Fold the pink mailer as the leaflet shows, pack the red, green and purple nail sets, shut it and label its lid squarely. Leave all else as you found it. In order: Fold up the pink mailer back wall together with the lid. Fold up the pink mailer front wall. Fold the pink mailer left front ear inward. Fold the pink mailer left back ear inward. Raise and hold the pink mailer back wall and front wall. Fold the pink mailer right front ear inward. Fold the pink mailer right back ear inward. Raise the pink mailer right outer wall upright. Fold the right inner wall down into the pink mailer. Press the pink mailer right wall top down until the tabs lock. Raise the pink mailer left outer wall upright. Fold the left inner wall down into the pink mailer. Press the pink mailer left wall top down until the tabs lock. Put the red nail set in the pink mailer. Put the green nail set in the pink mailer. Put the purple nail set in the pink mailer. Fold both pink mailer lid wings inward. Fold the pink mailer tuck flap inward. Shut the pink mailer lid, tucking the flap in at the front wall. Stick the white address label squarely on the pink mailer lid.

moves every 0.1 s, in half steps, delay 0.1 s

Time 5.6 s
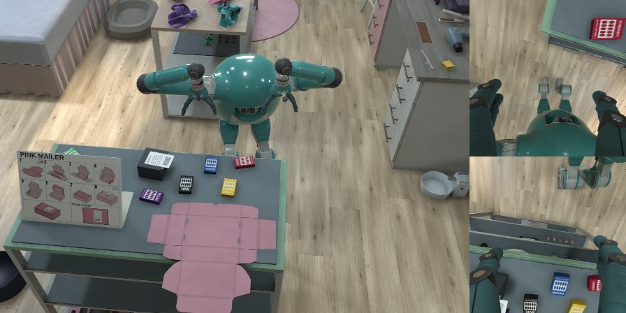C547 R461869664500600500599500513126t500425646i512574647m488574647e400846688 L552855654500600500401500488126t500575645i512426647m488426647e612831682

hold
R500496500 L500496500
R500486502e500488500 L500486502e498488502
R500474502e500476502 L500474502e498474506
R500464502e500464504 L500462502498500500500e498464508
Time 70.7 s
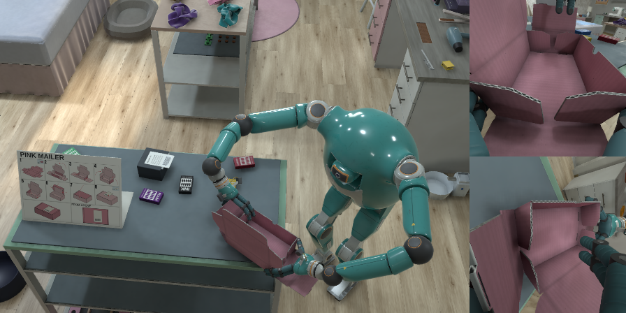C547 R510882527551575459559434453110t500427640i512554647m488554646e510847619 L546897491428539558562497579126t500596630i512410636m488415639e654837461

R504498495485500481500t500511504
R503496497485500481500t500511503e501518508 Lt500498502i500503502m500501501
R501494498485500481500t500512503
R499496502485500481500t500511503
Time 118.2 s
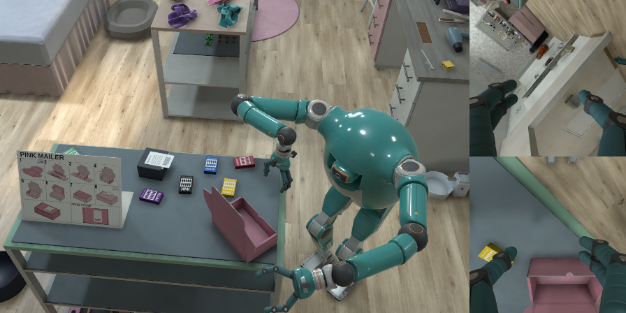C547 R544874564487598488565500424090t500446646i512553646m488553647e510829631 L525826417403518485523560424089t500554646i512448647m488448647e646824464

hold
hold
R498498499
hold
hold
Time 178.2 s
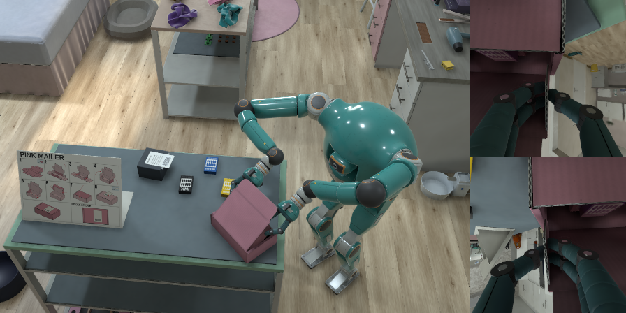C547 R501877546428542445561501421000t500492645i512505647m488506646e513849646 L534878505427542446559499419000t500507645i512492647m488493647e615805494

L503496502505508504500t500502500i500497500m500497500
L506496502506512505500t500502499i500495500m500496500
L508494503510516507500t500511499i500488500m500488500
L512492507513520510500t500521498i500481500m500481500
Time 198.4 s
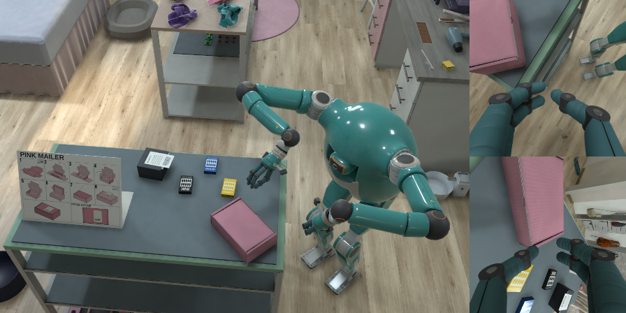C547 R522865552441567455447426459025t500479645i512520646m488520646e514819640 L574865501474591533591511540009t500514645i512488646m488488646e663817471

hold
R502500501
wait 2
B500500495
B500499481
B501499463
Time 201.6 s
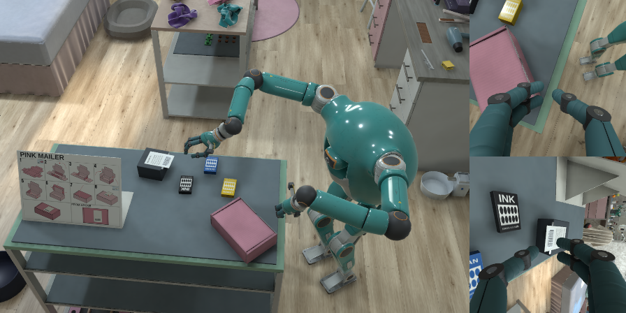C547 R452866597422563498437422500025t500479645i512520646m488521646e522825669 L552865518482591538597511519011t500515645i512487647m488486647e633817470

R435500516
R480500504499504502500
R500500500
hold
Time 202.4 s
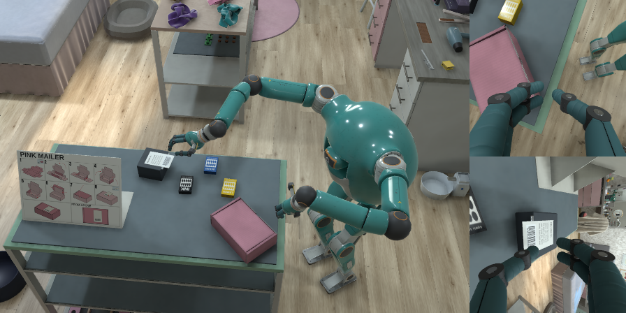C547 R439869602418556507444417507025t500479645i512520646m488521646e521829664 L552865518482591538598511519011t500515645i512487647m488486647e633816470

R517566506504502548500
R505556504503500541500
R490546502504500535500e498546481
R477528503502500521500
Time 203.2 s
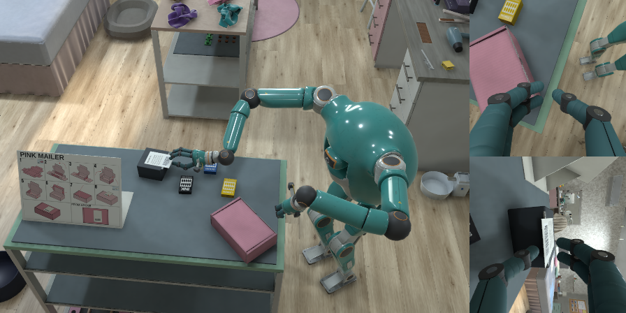C547 R435886604402517509483402504025t500478645i512520646m488521646e520845661 L552865518482591538597511519011t500515645i512487647m488486647e633817470

R493500501
hold
hold
R497502501t500504500i500496500m500497500
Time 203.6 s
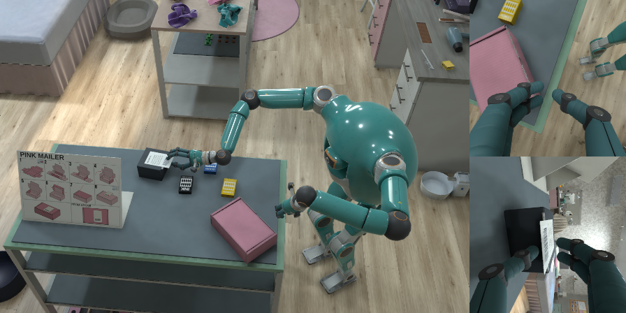C547 R433886604402517509483402504025t500478645i512520646m488521646e520846661 L552865518482591538598511519011t500515645i512487647m488486647e633817470

R497504503t500505500i500495500m500496500
Rt500505500
Rt500505500i500495500m500496500
Rt500505500i500495500m500496500
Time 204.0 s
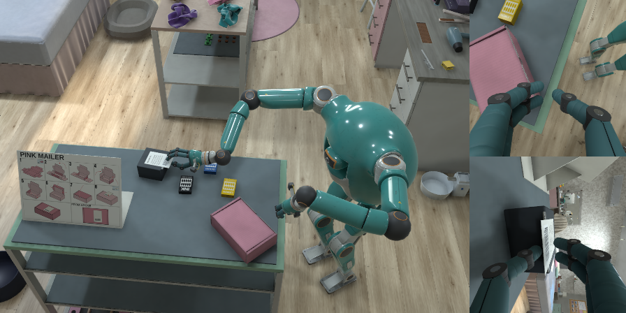C547 R432886604402517509483402504016t500483645i512516646m488517646e520846661 L552865518482591538598511519011t500515645i512487647m488486647e633817470

Rt500505500i500495500m500496500
Rt500505500i500495500m500496500
Rt500505500i500495500m500496500
Rt500505500i500495500m500496500
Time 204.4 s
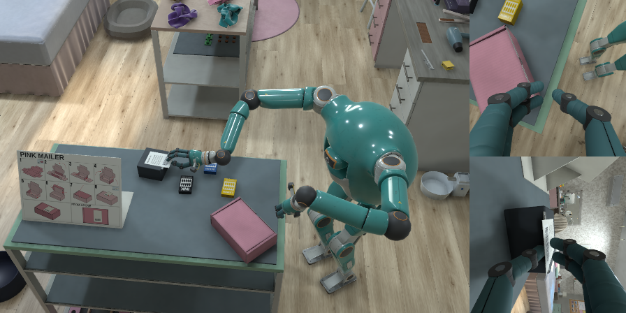C547 R432886604402517509483402504005t500489645i512511647m488513646e520846661 L552865518482591538598511519011t500515645i512487647m488486647e633817470

Rt500505500i500495500m500496500
Ri500496500m500496500
Rt500500499i500500499m500496501
Rt500500499i500500499m500496500
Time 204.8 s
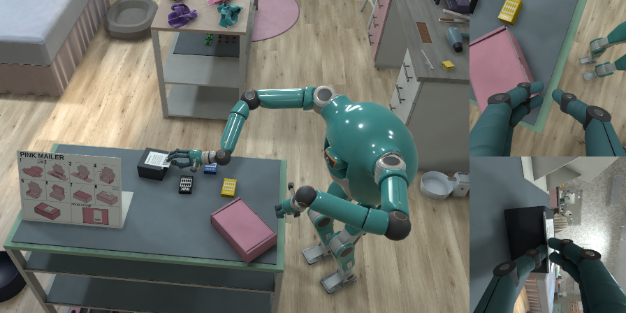C547 R432886604402517509483402504000t500493646i512508647m488509646e520846661 L552865518482591538598511519011t500515645i512487647m488486647e633817470

Rt500503499i500497499m500500499
Rt500506499i500495499m500499499
hold
Rt500504498m500498499 L498500499
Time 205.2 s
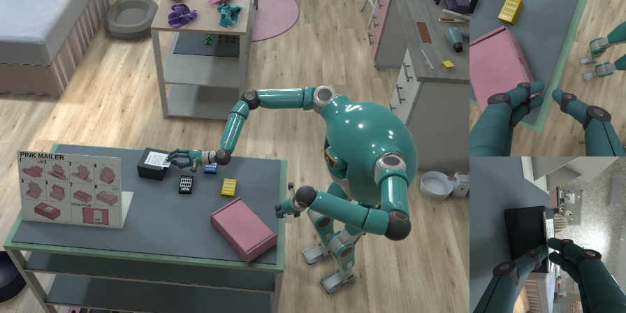C547 R432886604402517509483402504000t500493646i512508647m488509647e520846661 L552865518482591538598511519011t500515645i512487647m488486647e633817470

R508496497m500497499 L488502497500498500500
R518494495 L478504494501496503500
R525492494 L475504493501494503500
R522490495t500503499 L474504490501494503500
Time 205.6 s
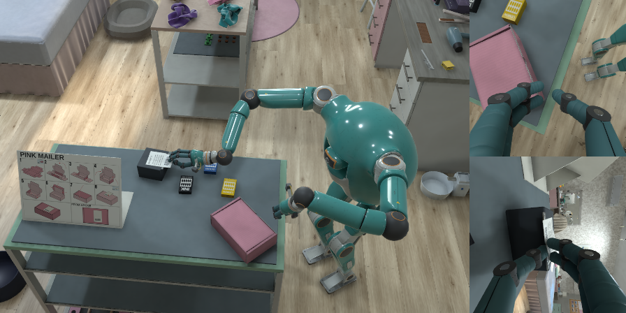C547 R435885603402517509483402504000t500494645i512506647m488509647e520846661 L549866517481590538597512521011t500515645i512487647m488486647e631817470

R522490495 L473504492501496503500
R522482495e499484502 L472504494501496503500
R520442494501500498500e500460509 L475502493501494503500
R521400492500500496500e502442519 L475504493501494503500
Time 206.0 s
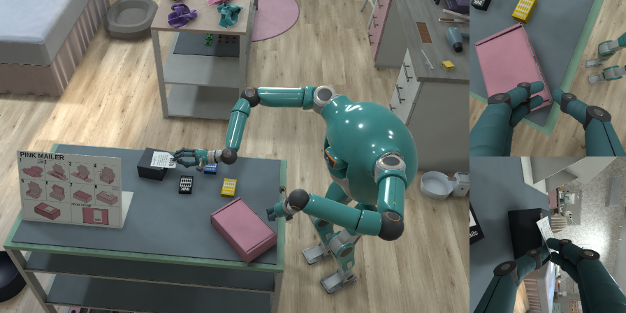C547 R440881602402518509483402504000t500495645i512506647m488508647e520844662 L542867516478590538596513525011t500515645i512487647m488486647e628818471

R533390482498494495500e504440520 L475504493501494503500
R549404465498488495500e506446516 L475506493
R568440443499480497500e504468506 L473504492501496503500
R583478426498474499500e501486494 L473506492501494503500
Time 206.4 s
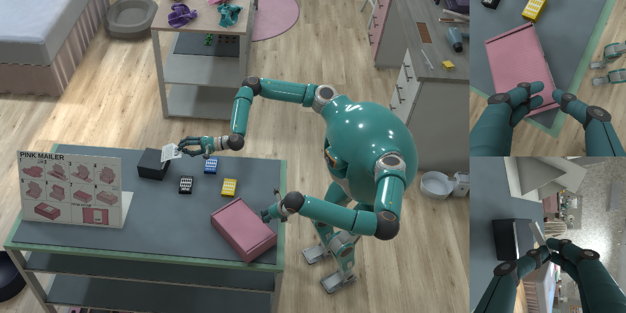C547 R448860596402521502479402504000t500495645i512506647m488508647e521831666 L537867514475589538595514528011t500515645i512487647m488486647e624819472

R590498418496470498500e498498486 L473504492501494503500
R590500416496470498500e497498483 L475502493499494502500
R590504416496470498500e496502476 L475504493499494502500
R589498418496470500500e496500470 L475502493501496503500
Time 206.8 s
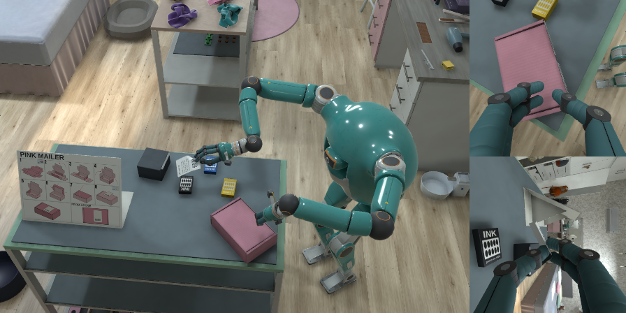C547 R468859578405522480477403501000t500495645i512506647m488508647e521830664 L531868512472589537593516533011t500515645i512487647m488486647e621820473

R589502418496468498500e497504463 L475506493501496503500
R589502418496468498500e498504462 L473504492501494503500
R590502416496468498500e499504455 L472502494501494503500
R589502418496470498500t500502499i500497498m500497498e499506449 L475504493501496503500
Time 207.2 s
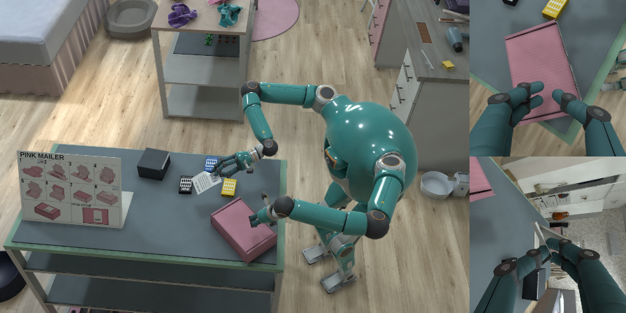C547 R488859560412522458477403499000t500495645i512506647m488508647e520830656 L525869511469588537592517536011t500515645i512487647m488486647e617821474

R589504418498470499500e500508447 L475506493501496503500
R590500416496468498500e504506444 L473502492501494503500
R587500417496468498500e506506448 L473502492501494503500
R582502423496470498500e508508449 L477504494501496503500
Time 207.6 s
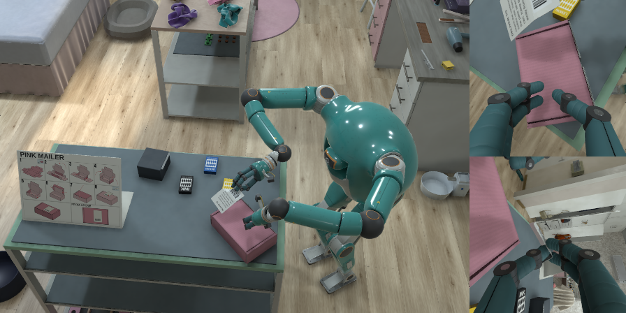C547 R508859541424522438476403496000t500494645i512505646m488508646e520831645 L519870509467587536590518540011t500515645i512487647m488486647e613823476

R550500453498482499500 L485502495
L496504498500498500500
R500498500 L499498502
hold
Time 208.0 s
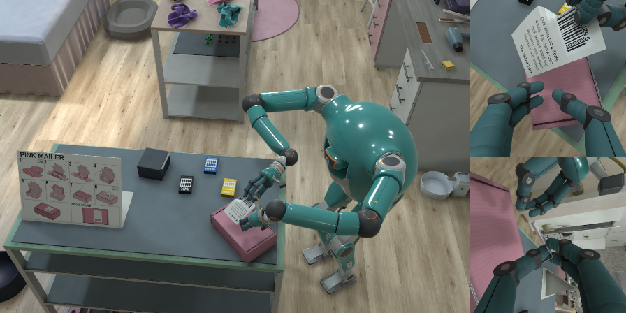C547 R517859532431521430476403494000t500494645i512505646m488508646e521832637 L517870508465587536589519541011t500515645i512487647m488486647e611823477

hold
R500500500
R500510500493504492500
R500526500478512481500 L503502499
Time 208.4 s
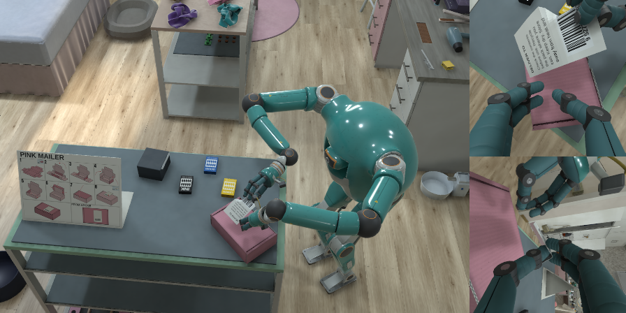C547 R517859532431521430476403495000t500494645i512505646m488508646e521832637 L517870508465587536589519541011t500515645i512487647m488486647e611823477

R500540500471518473500
R500548500472518474500e505560485
R498546499481514480500e506546487 L503502499
R496548498493508486500e503534493 L503502497
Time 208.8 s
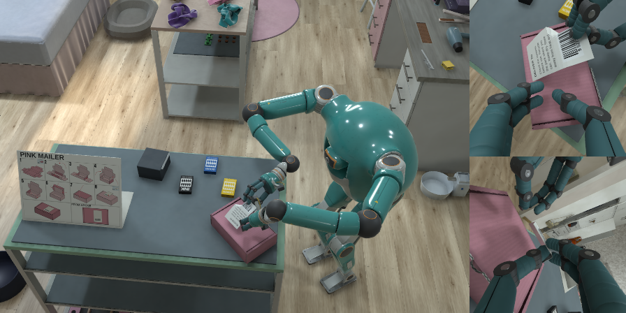C547 R517868532427521435459410516000t500494645i512505646m488508646e522844635 L517871508465587536589519541011t500515645i512487647m488486647e612823476

R498548499505502485500e502520496
R502546501513500482500e500508500
R504532502512500484500
R502516501 L500500500
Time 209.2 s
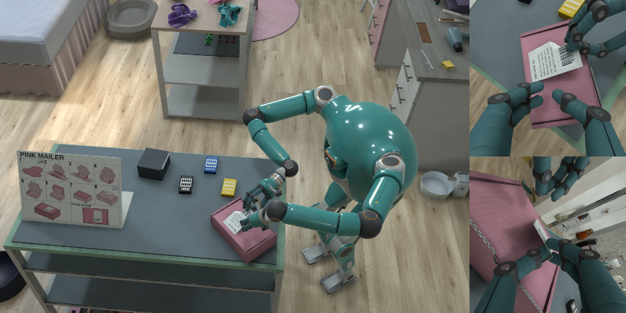C547 R517878533429532437449415514000t500494645i512505646m488508646e522849634 L517871508465587536589519541011t500515645i512487647m488486647e612823476

R500504500503500497500
hold
hold
hold
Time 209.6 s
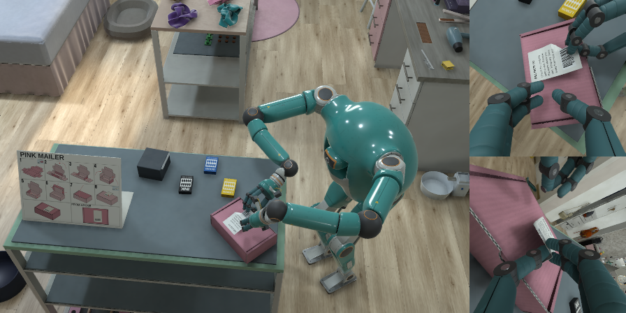C547 R517880533430536438447416512000t500494645i512505646m488508646e522849634 L517871508465587536589519541011t500515645i512487647m488486647e612823476

L481510513486510491500
R500500500 L459522527472522480500
L448526536466528478500
L451526535466528478500
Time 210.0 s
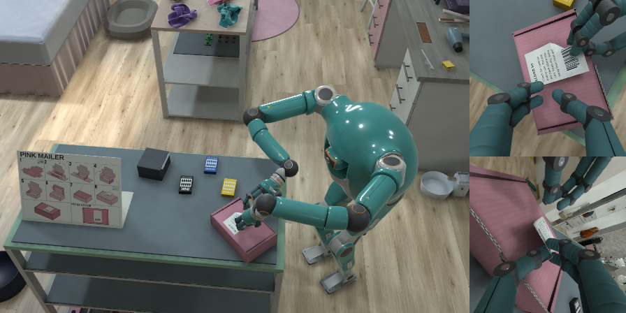C547 R517880533430536438447416512000t500494645i512505646m488508646e522849634 L512874511477593527594515529011t500515645i512487647m488486647e603823482

L454528532464526477500
L459534532465522480500
L470540526472516485500
L484542517481510489500
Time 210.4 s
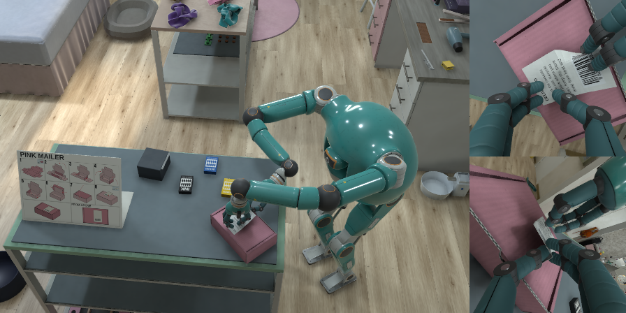C547 R517880533430536438447416512000t500494645i512505646m488508646e522849634 L503881518495600506600504509011t500515645i512487647m488486647e582824504

L492536507490504493500
L498530504497500497500
L500532500t500501501
Li500497502m500497502
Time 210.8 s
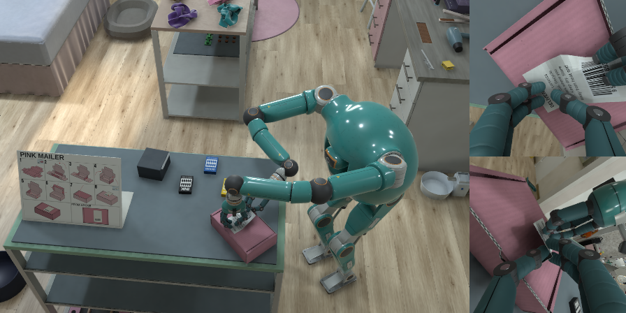C547 R517879533430536438447416512000t500494645i512505646m488507646e522849634 L502885520499600499600501506006t500512644i512489645m488489645e577827513

Lt500504502i500495502m500495502
Lt500506503m500494503
Rt500501500i500501500m500501500 Li500493502m500493503
Rt500501500 Lt500507504i500492503m500492504
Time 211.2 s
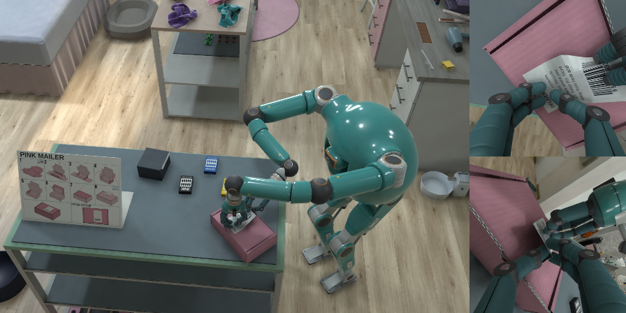C547 R517880533430536438447416512000t500494645i512505646m488507646e522849634 L502885519499600499600501506004t500511643i512490645m488490645e577827513

Rt500500499i500501500 Lt500508504
Rt500500499i500501500m500501500 Lt500509504i500491503m500491504
Ri500501500m500501500 Lt500510504i500491503m500490504
Rt500501500 Lt500511505i500491504
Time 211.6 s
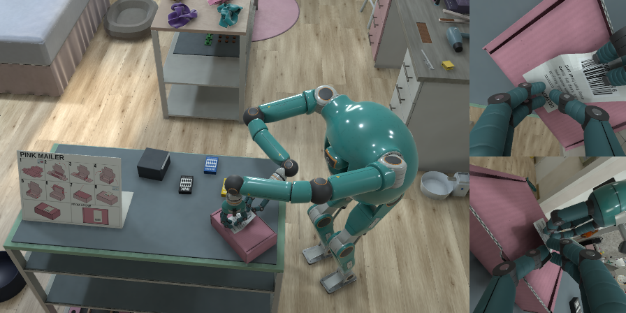C547 R517880533430536438447416512000t500493645i512507646m488509646e522849634 L502885519499600499600501506005t500511644i512489645m488490645e577827513

Ri500501500m500501500 Lt500512505i500490504m500489505
Ri500501500m500501500 Lt500513505m500488505
Ri500501500m500501500 Lt500514505i500490504m500487505
Ri500501500m500501500 Lt500515505i500489504
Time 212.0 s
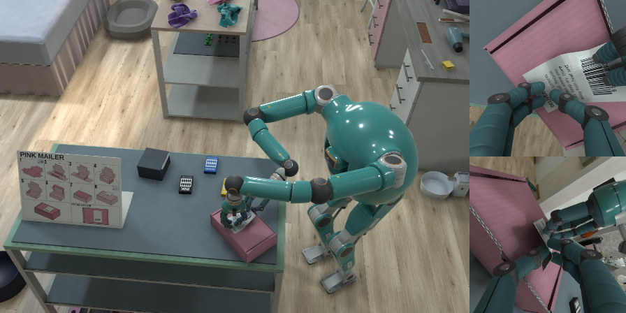C547 R517879533430536438447416512000t500494645i512508646m488510646e522849634 L502885519499600499600501506005t500511644i512488646m488490645e577827513

Ri500501500m500501500 Lm500486505
Ri500501500m500501500 Lt500516505i500489504m500485505
Ri500501500m500501500 Lt500516505i500489504m500485505
Ri500501500m500501500 Lt500517505i500488505m500484505
